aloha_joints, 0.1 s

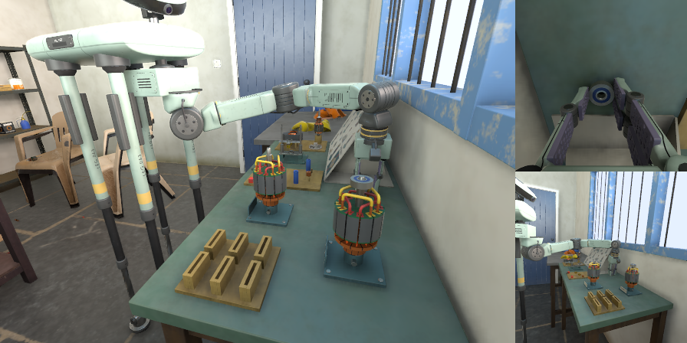R joints -38 100 89 79 85 97 43, 819 12 22, -1 10 -99, -99 -12 0, 32. Torso joints 585. Base. Camera 822 -716 341, -40 84 -37, 91 41 -5
[-0.671, 1.740, 1.560, 1.373, 1.479, 1.691, 0.746, 0.27, 0.585, 0.000, 0.000, 0.000]

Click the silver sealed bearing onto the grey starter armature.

[-0.669, 1.756, 1.548, 1.366, 1.466, 1.707, 0.751, 0.00, 0.585, 0.000, 0.000, 0.000]
